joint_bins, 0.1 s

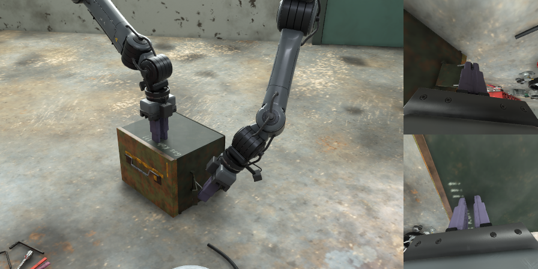R joints -14 34 -60 102 -8 -65 9, 111 -129 209, 0 0 -100, -90 44 0, 17. L joints -19 -6 1 59 -31 -28 -60, 196 42 99, 15 -53 -84, 96 27 0, 3. Torso joints 45. Base. Camera 1057 349 790, -82 -30 -48, -35 94 1

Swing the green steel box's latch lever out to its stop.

128 128 128 128 128 128 128 47 122 123 134 132 133 133 130 1 128 128 128 128
